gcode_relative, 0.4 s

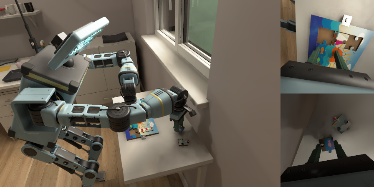R 691 -169 41, 3 -3 -100, -62 -79 1, 43. L 443 -54 26, -1 0 -100, 99 17 -1, 48. Base. Camera 522 -898 743, -2 84 -54, 99 -4 -9

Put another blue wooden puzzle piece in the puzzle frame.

T1 G91 G1 X-0.9 Y-0.3 Z3.2 A1.2 B-0.9 C-32.1 S35.6
T2 G91 G1 X0.7 Y1.1 Z9.1 A0.0 B0.0 C0.0 S52.0
